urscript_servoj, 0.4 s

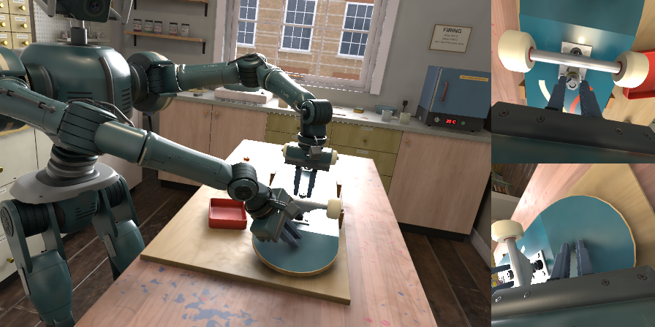R joints 87 -5 -114 45 -58 29 -147, 639 136 70, 36 60 -72, 18 -80 -57, 11. L joints 107 32 -122 65 -67 77 136, 583 266 131, -1 1 -100, -94 -34 1, 23. Torso joints 418. Base. Camera 946 -550 492, -53 78 -32, 81 58 10
servoj([1.5221, -0.0806, -1.9902, 0.7820, -1.0162, 0.5040, -2.5736]) # right
rq_move(229) # right
servoj([1.8615, 0.5556, -2.1214, 1.1303, -1.1706, 1.3467, 2.3755]) # left
rq_move(202) # left
set_torso([0.418])
set_base([0.000, 0.000, 0.0000])

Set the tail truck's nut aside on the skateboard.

servoj([1.5155, -0.0848, -1.9891, 0.7723, -1.0154, 0.5077, -2.5798]) # right
rq_move(228) # right
servoj([1.8158, 0.5809, -2.0268, 1.1331, -1.2429, 1.3819, 1.5103]) # left
set_base([0.000, 0.000, 0.0001])
